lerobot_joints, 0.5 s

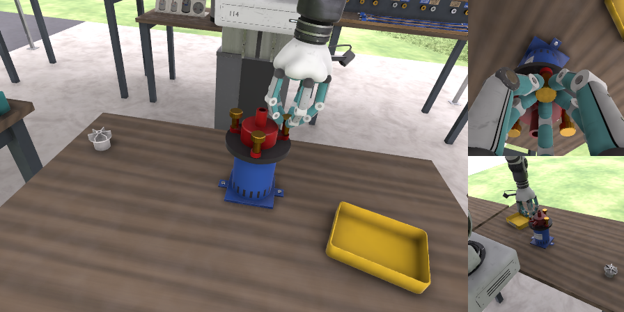R joints -19 27 115 -7 38 44, 522 138 194, 3 -6 -100, 94 -34 5, 20, tips 0 -18 146, 17 -4 146, 10 15 146, -12 15 146, -17 -6 146. Torso joints 776. Base. Camera 1047 107 475, -79 -11 -60, -19 98 7
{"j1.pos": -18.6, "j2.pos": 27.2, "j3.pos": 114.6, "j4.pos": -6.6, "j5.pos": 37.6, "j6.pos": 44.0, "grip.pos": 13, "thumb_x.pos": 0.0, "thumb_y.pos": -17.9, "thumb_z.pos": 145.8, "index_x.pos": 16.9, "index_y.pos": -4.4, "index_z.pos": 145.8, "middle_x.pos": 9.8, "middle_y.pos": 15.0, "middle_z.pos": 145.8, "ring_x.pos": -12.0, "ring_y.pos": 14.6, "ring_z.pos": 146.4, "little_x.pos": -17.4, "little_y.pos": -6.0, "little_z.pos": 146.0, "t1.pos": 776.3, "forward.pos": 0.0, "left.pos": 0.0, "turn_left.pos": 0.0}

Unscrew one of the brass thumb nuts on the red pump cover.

{"j1.pos": -18.9, "j2.pos": 27.4, "j3.pos": 114.2, "j4.pos": -7.5, "j5.pos": 38.5, "j6.pos": -14.4, "grip.pos": 3, "thumb_x.pos": 0.0, "thumb_y.pos": -0.9, "thumb_z.pos": 135.8, "index_x.pos": -8.2, "index_y.pos": -0.4, "index_z.pos": 130.7, "middle_x.pos": -2.4, "middle_y.pos": -6.1, "middle_z.pos": 130.6, "ring_x.pos": 7.0, "ring_y.pos": -5.4, "ring_z.pos": 128.4, "little_x.pos": 6.4, "little_y.pos": 4.9, "little_z.pos": 129.2, "t1.pos": 776.4, "forward.pos": 0.0, "left.pos": -0.1, "turn_left.pos": 0.0}
